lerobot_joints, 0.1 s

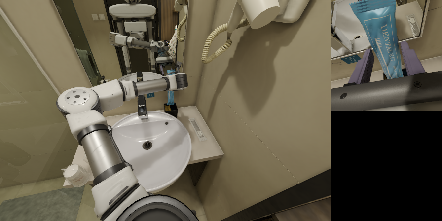R joints -36 106 93 105 135 66 95, 900 -150 283, 86 -2 -50, -2 -100 0, 46. Torso joints 651. Base. Camera 253 -13 650, 74 -12 -67, -16 -99 0
{"j1.pos": -35.8, "j2.pos": 106.4, "j3.pos": 93.1, "j4.pos": 105.2, "j5.pos": 134.8, "j6.pos": 66.2, "j7.pos": 95.5, "grip.pos": 42, "t1.pos": 651.1, "forward.pos": 0.0, "left.pos": 0.0, "turn_left.pos": 0.0}

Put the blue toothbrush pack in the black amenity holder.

{"j1.pos": -35.5, "j2.pos": 103.1, "j3.pos": 97.1, "j4.pos": 106.8, "j5.pos": 143.2, "j6.pos": 65.8, "j7.pos": 90.6, "grip.pos": 39, "t1.pos": 651.1, "forward.pos": -0.1, "left.pos": 0.0, "turn_left.pos": 0.0}
